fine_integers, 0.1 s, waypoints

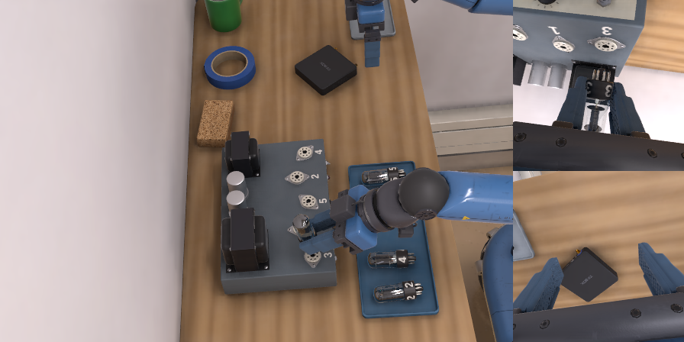R 508 -289 117, 0 0 -100, 0 100 0, 94. L 655 170 123, 79 -12 -60, 15 99 0, 31. Camera 635 886 1217, 8 -62 -78, -99 2 -11
50814,-28923,11659,13,-31406,1,9400,65541,16954,12250,1628,22103,-872,3055

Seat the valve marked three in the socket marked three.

50739,-28893,11725,12,-31413,0,9400,65407,16922,12183,1638,22178,-887,2133
